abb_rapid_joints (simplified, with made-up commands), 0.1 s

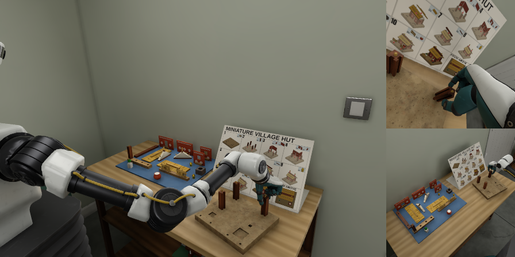R joints 27 57 65 45 -61 8, 479 -689 96, 2 -2 -100, 88 -47 2, 18, tips 15 23 125, 15 70 126, 6 43 74, -10 40 66, -22 39 60. Torso joints 323. Base. Camera -334 -734 665, 88 35 -33, 36 -93 -5
MoveAbsJ [26.7,56.8,65.0,45.3,-60.7,8.1], v10, fine, tool0;
g_MoveTo 18.4;
Set_thumb [14.7,23.3,124.5];
Set_index [15.4,70.5,125.5];
Set_middle [6.2,43.0,74.4];
Set_ring [-10.1,40.4,66.0];
Set_little [-21.6,38.8,59.6];
Set_torso [322.6];
Set_base [0.0,0.0,0.0];

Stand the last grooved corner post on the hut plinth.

MoveAbsJ [26.9,57.9,66.4,45.8,-62.1,8.8], v60, fine, tool0;
Set_thumb [14.9,22.5,124.6];
Set_index [15.3,71.0,125.5];
Set_middle [6.1,43.0,74.0];
Set_ring [-10.1,40.2,65.6];
Set_little [-21.1,38.8,59.2];
Set_base [0.0,-0.1,0.0];
